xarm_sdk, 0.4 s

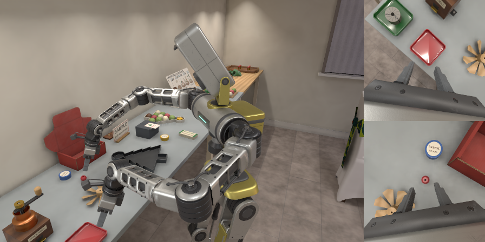R 605 -278 87, 34 -2 -94, -5 -100 1, 49. L 535 128 122, 36 -10 -93, -27 -96 0, 52. Base. Camera 471 827 774, -28 -87 -41, -95 31 -1
right.set_servo_cartesian([605.3, -278.2, 86.9, 179.7, -20.0, -3.0])
right.set_gripper_position(380)
left.set_servo_cartesian([535.1, 128.3, 122.2, 179.8, -22.0, -15.3])
left.set_gripper_position(399)
base.move(0.0, 0.0, 0.0)

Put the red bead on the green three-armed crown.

right.set_servo_cartesian([619.0, -281.3, 38.8, 179.7, -20.0, -3.0])
left.set_servo_cartesian([535.7, 128.1, 122.1, 179.8, -22.0, -15.3])
base.move(-0.3, -0.1, 0.0)
